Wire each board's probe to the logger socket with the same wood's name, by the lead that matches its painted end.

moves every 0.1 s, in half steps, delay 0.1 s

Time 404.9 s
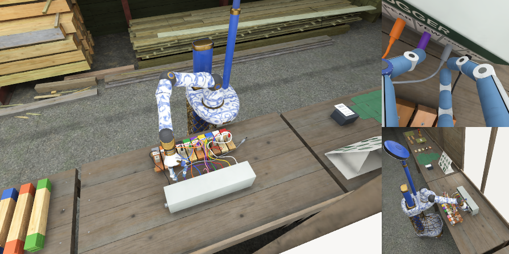C550 R474745369516586451405500470025t500461647i510505647m490506647e461666475

R579430557471486500500
R586446560458476502500
R592460561448466507500
R598474563447460515500
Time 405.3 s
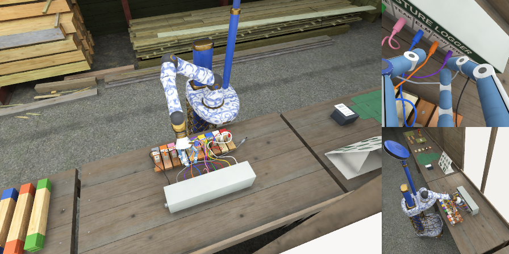C550 R491731382521572434410489459025t500461647i510505647m490506647e464650492

R604486565453456523500e557432517
R606496563465452531500e564438496
R600500562476448537500
R597498559488444540500
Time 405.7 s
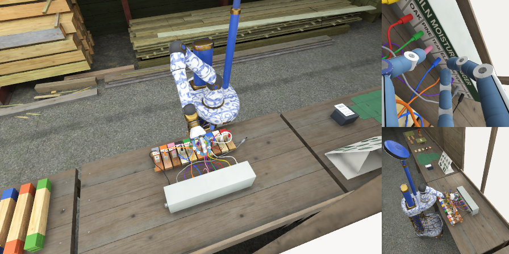C550 R513728396533556424433457440025t500461647i510505647m490506647e476635498

R592498555499444539500e525480514
R571500542505454531500e487506521
R547498525508466523500e518488501
R538498520511470520500e579456480
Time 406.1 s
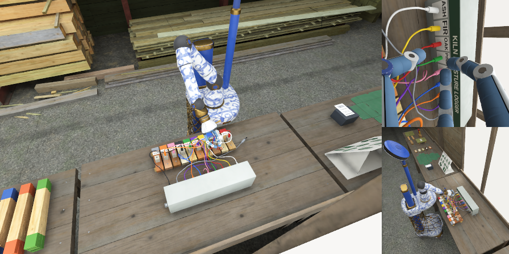C550 R530728407543565437471444423025t500461647i510505647m490506647e483630500

R547502523513468519500
R557502532521458521500
R566500537528446523500
R568502537537442524500
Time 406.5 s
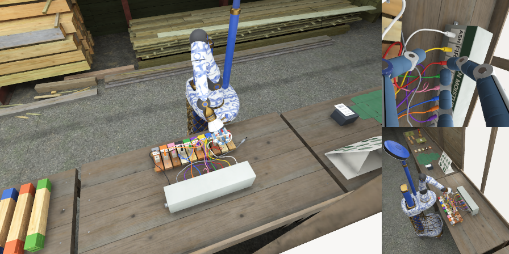C550 R541728413547578459504452412025t500461647i510505647m490506647e505620495

R564510536540444520500
R563520534543446515500
R565530534547446512500
R567546535548450508500
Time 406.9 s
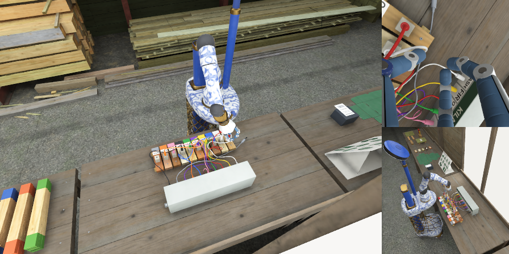C550 R556731423543590505546482413025t500461647i510505647m490506647e513621483

R570558538543460505500
R571572540526476504500
R568580544
R555574538
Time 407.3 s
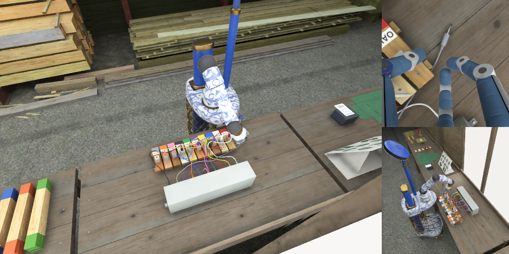C550 R571746433534587537567506426025t500461647i510505647m490506647e514634458

R540564527
R523550513
R510536507
R503518503
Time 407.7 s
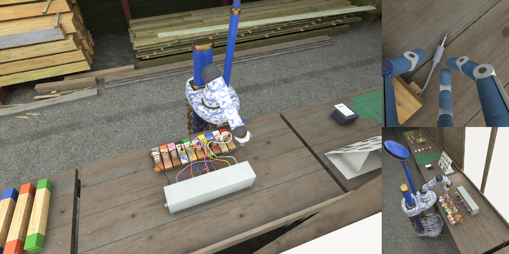C550 R578759438534587537567506426025t500461647i510505647m490506647e519641449

hold
hold
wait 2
R503520503501494498500t500505500i495498500m504497500
R506538506501490498500
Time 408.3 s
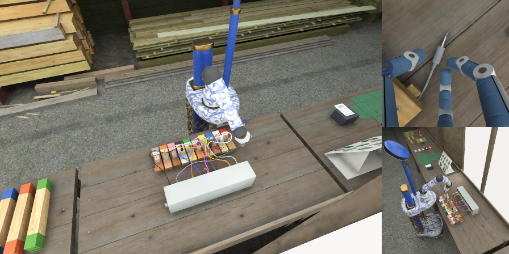C550 R579761438534587537567505426025t500461647i510505647m490506647e519644447

R507540504500490500500t500505500i495497500m504497500e504534472
R505534504500492500500t500505500i496498500m504498500
R503524503t500505500i497498499
R502516501t500505500
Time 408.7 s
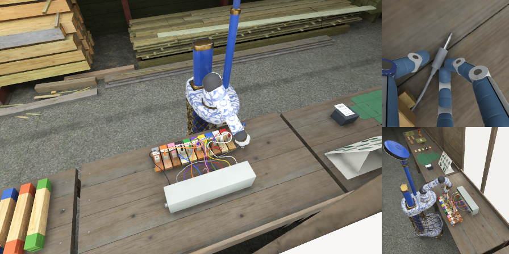C550 R580768439532586539572505430016t500467647i506503648m493503648e520649442

R499510502t500505500
Rt500505500
Rt500505500
Rt500506500
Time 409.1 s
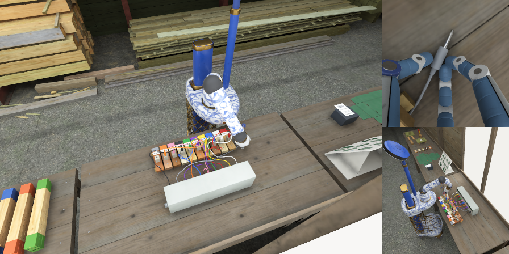C550 R580770439532586539572505431011t500471647i509503649m498501646e520650441

Rt500506500
Rt500507500
Rt500507499
Rt500509496i486494492m507495495
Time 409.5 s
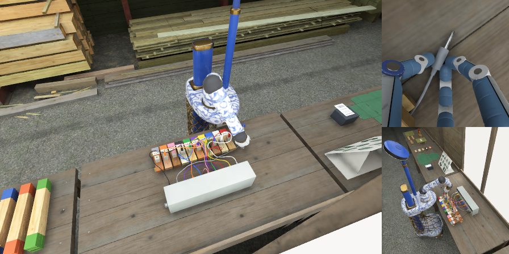C550 R580770439531586540572506431010t500474648i509503649m497502646e520650441

Rt500516493i477489485m516490488
Rt500521490i471485478m523487482
R503502497i472487479
R507484483m522488482
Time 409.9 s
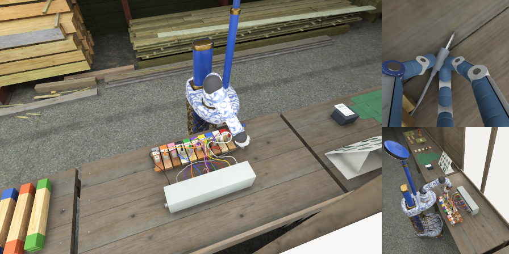C550 R580770439531586540572506431006t500477646i508501648m498501645e520650441

R513464464
R520460433t500513494i478491486m516491489
R528466406i479491486
R524472392493498504500t500515493i476490484m518490487
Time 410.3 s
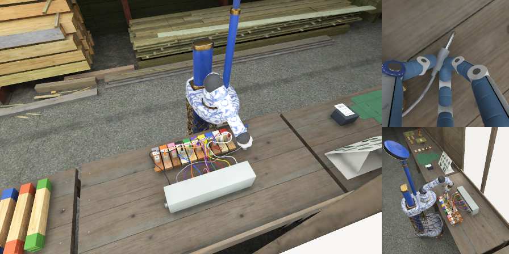C550 R583764431532586539572505431006t500477646i508501648m498501645e522649442

R509472396483494509500t500517492i474489481m520489484
R479452418470490516500t500519491i472487479m522488482
R451428441460486521500
R428422461458486521500
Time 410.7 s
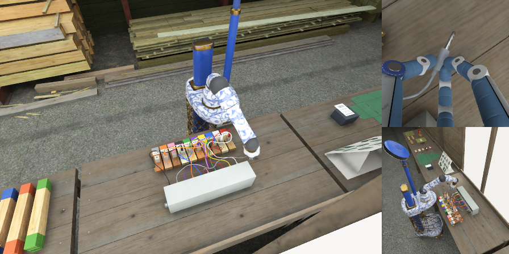C550 R584756409524592530575502434006t500477646i508501648m498501646e528649441

R414430474463488518500
R401446474469490518500
R395462474474490515500
R392474471477492514500
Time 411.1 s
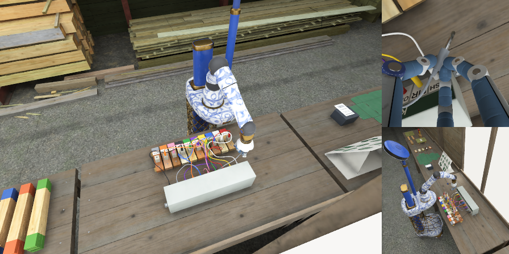C550 R565741401509599504581495441006t500477646i508501648m498501645e527633457

R388480470478492512500t500516493i475489482m519489485
R387486472480492511500t500518492i473488480m521488483
R387490472482494511500t500516492i475489482m519489485
R388492470484494510500t500514494i477491485m517491488
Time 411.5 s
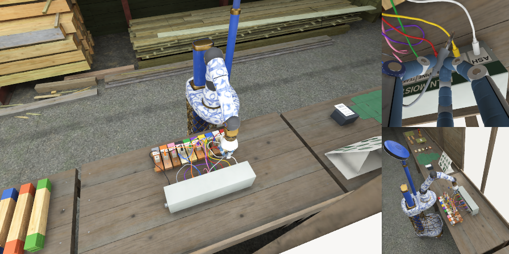C550 R541737394501599488585492448006t500477646i508501648m498501645e521628465

R388494468484496510500t500516493i475489483m519489486
R388496470484496510500t500514493i477490484m517490487e460504509
R388498470485494508500t500516493i475489482m519489485
R387500472485494508500t500518492i473488480m521488483
